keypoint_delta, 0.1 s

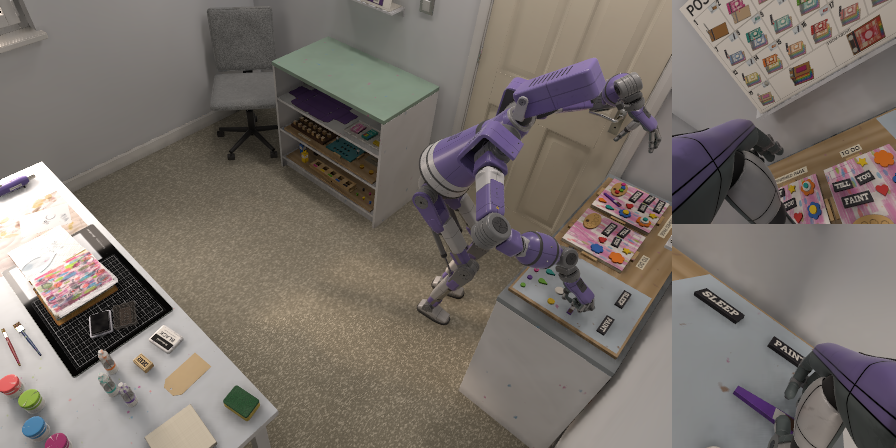R 847 1406 968, 0 100 0, 71 0 -70, 11, tips 17 28 106, 18 66 107, 6 43 74, -10 40 66. L 1086 1041 1419, 0 100 0, -84 0 54, 96, tips 15 12 123, 21 -106 124, 4 -106 125, -13 -107 122. Base. Camera 1440, 1 72 70, 100 -1 0

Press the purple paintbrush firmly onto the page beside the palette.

R500500500503500497497500503t500500500i499500500m500500500r500500499 L500500500 B500500500
